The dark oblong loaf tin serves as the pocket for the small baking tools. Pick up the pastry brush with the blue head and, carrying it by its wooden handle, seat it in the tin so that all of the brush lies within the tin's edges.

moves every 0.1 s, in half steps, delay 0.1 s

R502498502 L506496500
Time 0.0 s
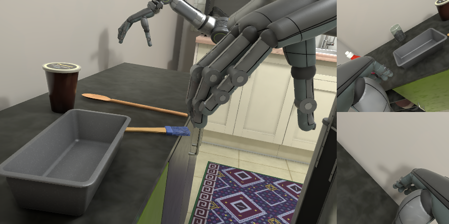C521 R465544589501600500400501498114t518487647i525624648m505625649r485625645l467623622e569521606 L530530331500600500600500502114t518513647i525376648m505376649r485375645l467377622e624434298

Lm500502500
Li498500500m500523498r500513501l500503501
Li495500500m500552482r500549492l502526508
Li494500499m502564454r502570465l507563495
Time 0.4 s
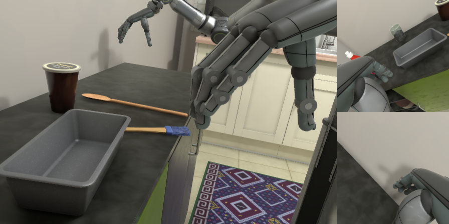C521 R465544589501600500400501498114t518487647i525624648m505625649r485625645l467623622e569521606 L530530331500600500600500502106t518513647i523376648m505402645r485394645l467385626e624434298

Li495500499m503546449r503559437l509572462
Lm502519464r502527445l506546446
Lr501505470l501513457
Lm500501492l499498481
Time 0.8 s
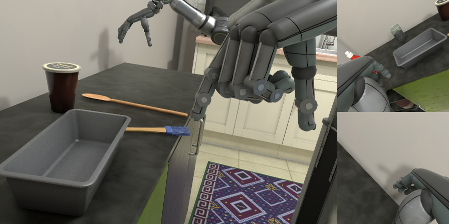C521 R465544589501600500400501498114t518487647i525624648m505625649r485625645l467623622e569521606 L530530331500600500600500502083t518513647i518376647m507448594r487452581l474455578e624434298

Lr501500498l500498495
Ll501500498
Ll501500498
hold
Lt506493501i507504501m499503495r499501494l501500495
Li507513504m499501493l500501495
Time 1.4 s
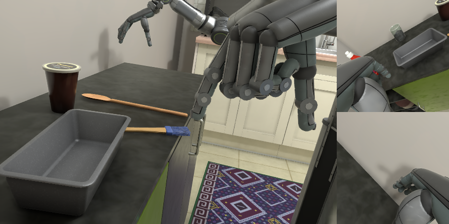C521 R465544589501600500400501498114t518487647i525624648m505625649r485625645l467623622e569521606 L530530331500600500600500502083t518513647i518376647m507448589r488452579l475453571e624434298

Lt505491501i507514504m499501493r500502495
Lt502490500i505515502m500501493r500502495l501501497
Li504515502m500502495l501501498
Li502515501m500502495
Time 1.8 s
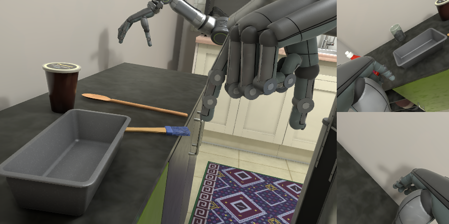C521 R465544589501600500400501498114t518487647i525624648m505625649r485625645l467623622e569521606 L530530331500600500600500502060t524500648i528394651m506450579r488455572l475455566e624434298

Lt500499500i499514500
Li498514499
Li498514498
Li499514498
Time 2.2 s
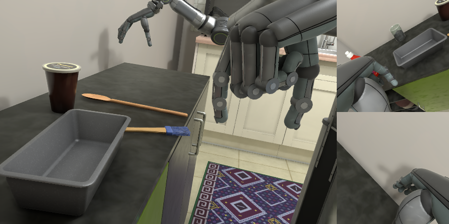C521 R465544589501600500400501498114t518487647i525624648m505625649r485625645l467623622e569521606 L530530331500600500600500502048t524498648i527413652m506452576r488455570l475455565e624434298

Li499514497
Li499514496
Li499513496
Li499513495
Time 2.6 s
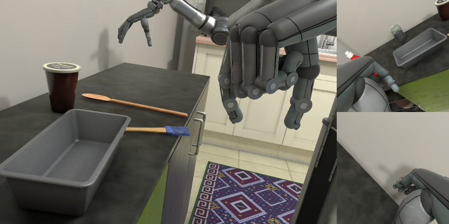C521 R465544589501600500400501498114t518487647i525624648m505625649r485625645l467623622e569521606 L530530331500600500600500502038t524497648i526431648m506452576r488455570l475455565e624434298

Li499513494
Li499512494
L506494502i499510495
L502494508
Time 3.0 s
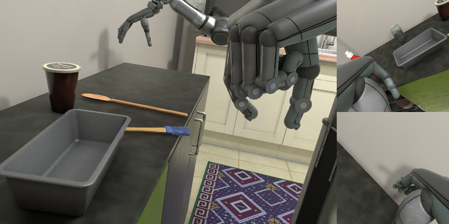C521 R465544589501600500400501498114t518487647i525624648m505625649r485625645l467623622e569521606 L530530331500600500600500502030t524497648i525447641m506452576r488455570l475455565e624434298

L497496520498502500500
L490498539498504500500
L487498553498508500500i500500499
L482498565498510500500
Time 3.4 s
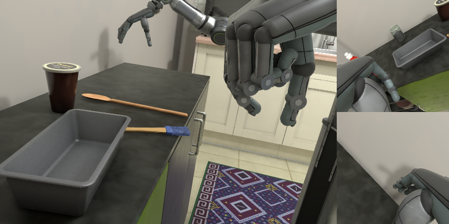C521 R465544590501600500400501498114t518487647i525624648m505625649r485625645l467623622e569521606 L529529334500600499600500501028t524497648i524451639m506452576r488455570l475455565e628452296

L476500573496512500500
L471500584494512500500
R502500502 L469502588494514500500
L467502592494516500500
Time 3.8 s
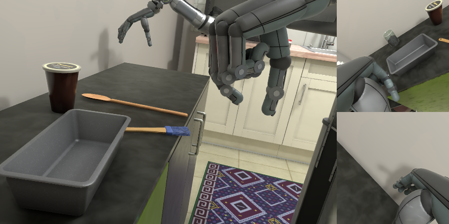C521 R465544589501600500400501498114t518487647i525624648m505625649r485625645l467623622e569521605 L524530346500600497600500495028t524497648i524451638m506452576r488455570l475455565e621484299

L467504594492520500500
L465504598492522500500
L466506600490524501500
L466508602490524501500
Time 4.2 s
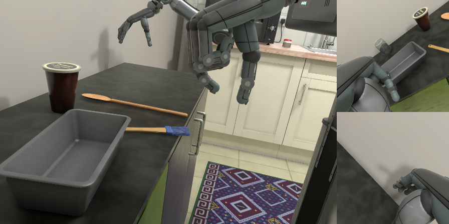C521 R465544589501600500400501498114t518487647i525624648m505625649r485625645l467623622e569521606 L519531361499600493599500484028t524497648i524451638m506452576r488455570l475455565e605512313

L466510602488528499500
L464512602488530499500
L464516604486534499500
L464520606486536501500
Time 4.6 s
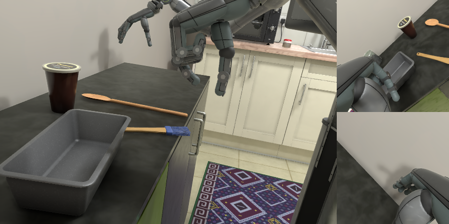C521 R465544590501600500400501498114t518487647i525624648m505625649r485625645l467623622e569521606 L512533377498599487595498469028t524497648i524451638m506452576r488455570l475455565e587534336

L464524608484540501500
L464526606484542501500
L466530604482544501500
L467534598482544501500
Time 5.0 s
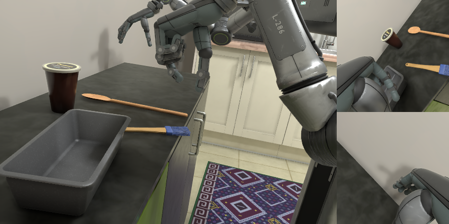C521 R465544590501600500400501498114t518487647i525624648m505625649r485625645l467623622e569521606 L506537394494598479586495449028t524497648i524451638m506452576r488455570l475455565e576547366

L469536592482544501500
L473540584482544501500
L474544578482546501500
L478548571482546501500
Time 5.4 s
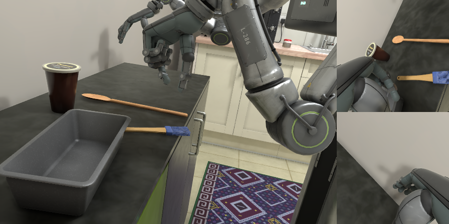C521 R465544590501600500400501498114t518487647i525624648m505625649r485625645l467623622e569521606 L500543409488595472571489430028t524497648i524451638m506452576r488455570l475455565e574552391

L478552567482546501500
L481560563484544501500
L483568559484544501500
L485582553484544501500
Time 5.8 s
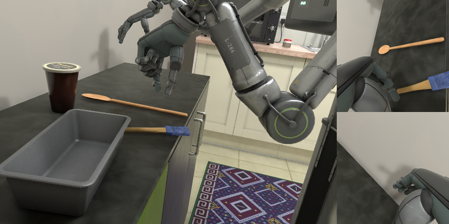C521 R465544590501600500400501498114t518487647i525624648m505625649r485625645l467623622e569521606 L496552420480592467551481416028t524497648i524451638m506452576r488455570l475455565e576554407

L486592545484542501500
L492594533488534503500
L495584520492522502500
L501564510
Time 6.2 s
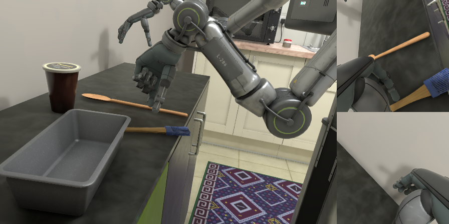C521 R465544590501600500400501498114t518487647i525624648m505625649r485625645l467623622e569521606 L493567427472589464532473409028t524497648i524451638m506452576r488455570l475455565e582556417

L500542504
L502522500
hold
L502502498
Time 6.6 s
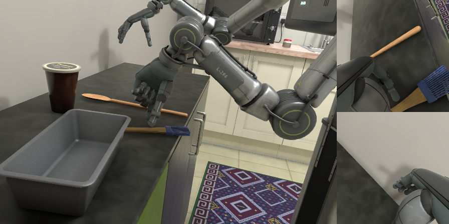C521 R465544590501600500400501498114t518487647i525624648m505625649r485625645l467623622e569521606 L493574428471589464529472408028t524497648i524451638m506452576r488455570l475455565e585557418

hold
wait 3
L504498498
L504496496
hold
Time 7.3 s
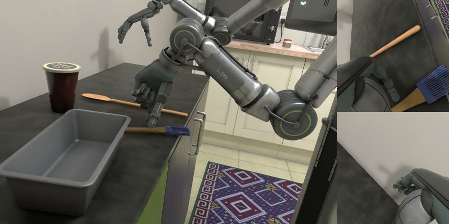C521 R465544590501600500400501498114t518487647i525624648m505625649r485625645l467623622e569521606 L493574428470589464529473408028t524497648i524451638m506452576r488455570l475455565e585557418

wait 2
Lt500501500
L502504500
L502508500
L500512502500502500500t500501500
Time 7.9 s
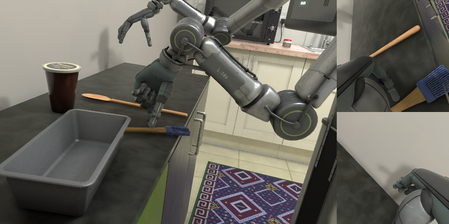C521 R465544590501600500400501498114t518487647i525624648m505625649r485625645l467623622e569521606 L493574428470589464529473408029t524498648i524451638m506452576r488455570l475455565e586557417

L500512502
L500512502t500501500
L500512502
L500514500
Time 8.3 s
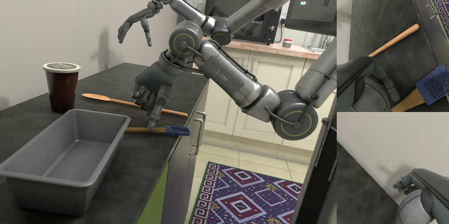C521 R465544590501600500400501498114t518487647i525624648m505625649r485625645l467623622e569521606 L492577429470589464528473408030t524499648i524451638m506452576r488455570l475455565e586557418

L500514500
L500514500
L502512500
L502512498
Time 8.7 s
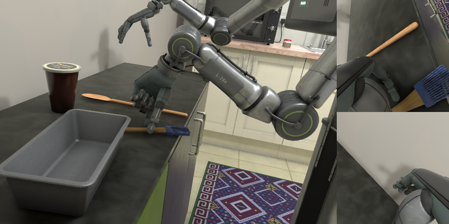C521 R465544590501600500400501498114t518487647i525624648m505625649r485625645l467623622e569521606 L492579429470589464528472408030t524499648i524451638m506452576r488455570l475455565e587557418

L502512498
L502512498
L502512498i500499501
L502498496i500497502
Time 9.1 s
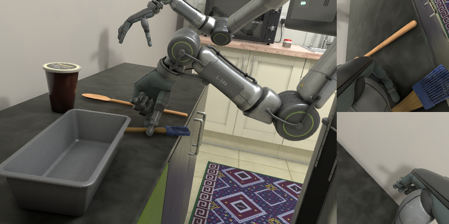C521 R465544590501600500400501498114t518487647i525624648m505625649r485625645l467623622e569521606 L492581429470588464528473408029t524499648i524453636m506452576r488455570l475455565e588557418

hold
hold
Li500496503
L502498498i500496503
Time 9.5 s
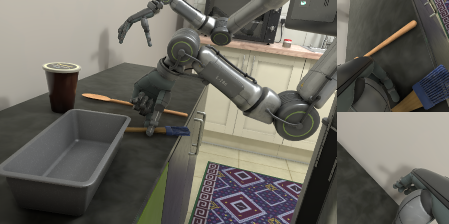C521 R465544590501600500400501498114t518487647i525624648m505625649r485625645l467623622e569522605 L492580429470589464528473408030t524499648i524452637m506452576r488455570l475455565e587557418

hold
Lt499487501
Lt497488501
Lt497488501
Lt498488500
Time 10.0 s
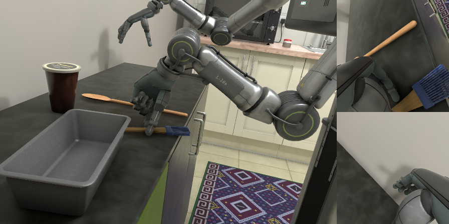C521 R465544590501600500400501498114t518487647i525624648m505625649r485625645l467623622e569521606 L492580429470589464528472408020t522489649i524451638m506452576r488455570l475455565e587557418

Lt498489500
Lt500489499
Lt502488499
Lt503489499i501498501
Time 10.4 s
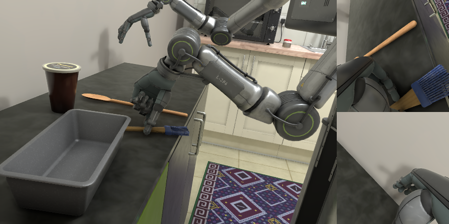C521 R465544590501600500400501498114t518487647i525624648m505625649r485625645l467623622e569521606 L492580429470588464528472408014t521483649i524450638m506452576r488455570l475455565e587557418

hold
Li500499500
hold
L504502500500500500500
hold
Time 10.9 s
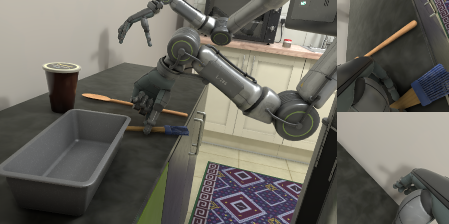C521 R465544590501600500400501498114t518487647i525624648m505625649r485625645l467623622e569521606 L492580429470588464528472408014t521482649i524449638m506452576r488455570l475455565e587557418

hold
L502492498
L502480498500500500500
L500456496
L500432492500498500500t503493499
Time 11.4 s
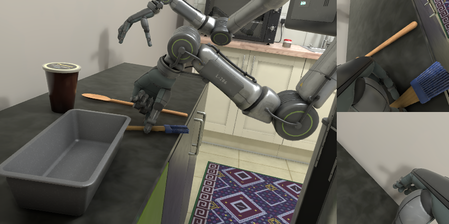C521 R465544590501600500400501498114t518487647i525624648m505625649r485625645l467623622e569521606 L492578429470588464528472408013t523479649i524446640m506452576r488455570l475455565e586557418

L495406480502488502500t503494499
L488390471502474504500t503495499i500502498
L482392459504462504500i500502499
L477404453504454506500t501495500i500502499
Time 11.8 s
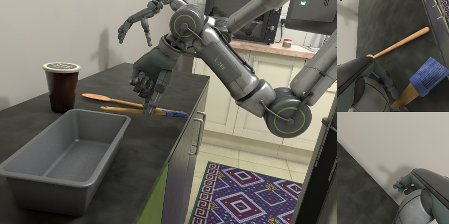C521 R465544590501600500400501498114t518487647i525624648m505625649r485625645l467623622e569521606 L490562425473588462538474411013t525478649i524445640m506452576r488455570l475455565e578554415

L475424447504452506500t499495500i500502499
L475438443504450506500
L473450441504452506500
L472458437504450506500
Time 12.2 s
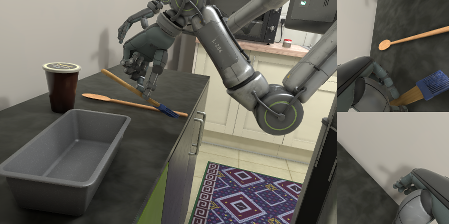C521 R465544590501600500400501498114t518487647i525624648m505625649r485625645l467623622e569521606 L486551416481589458562478425011t524477649i524444641m506452576r488455570l475455565e570551408

L472466435504450508500
L470470434504450508500
L468476430504452508500
L468480428504452508500
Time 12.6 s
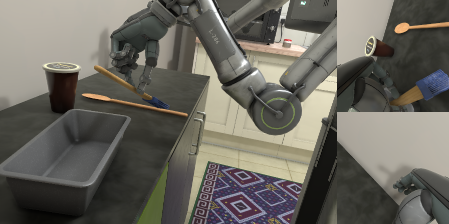C521 R465544590501600500400501498114t518487647i525624648m505625649r485625645l467623622e569521606 L481546406490590457581482444011t524477649i524444641m506452576r488455570l475455565e565548400

L466484424504452508500
L463486420504450508500
L463490414504450508500
L461492406504450508500
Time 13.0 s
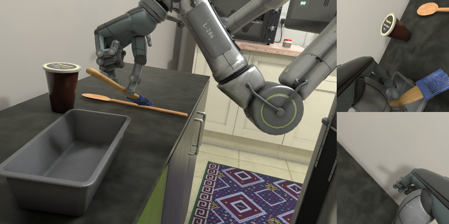C521 R465544590501600500400501498114t518487647i525624648m505625649r485625645l467623622e569521606 L475544394499591458594486469011t524477649i524444641m506452576r488455570l475455565e561545391

L456496396504452508500
L452500391504452508500
L454502394504460506500
L461502406504468506500
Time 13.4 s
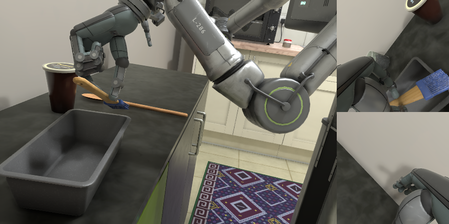C521 R465544590501600500400501498114t518487647i525624648m505625649r485625645l467623622e569521606 L468544377507592461599490494011t524477649i524444641m506452576r488455570l475455565e557539378

L472502429502478504500
L481500453500486504500
L491498474
hold
